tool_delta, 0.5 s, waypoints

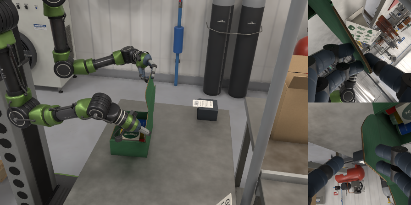R -38 710 945, 41 72 55, -78 -3 62, 40, tips 0 -29 145, 12 28 147, -12 28 146. L -10 624 1251, 31 40 -87, 69 -72 -9, 2, tips 0 12 144, 12 -15 146, -12 -1 144. Base. Camera 943, 1 52 85, 100 -1 0

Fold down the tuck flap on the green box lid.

R500501499500500500499t500500500i500500499m500500500 L517439512454501564498t500482491i500512496m500510495 B500500500
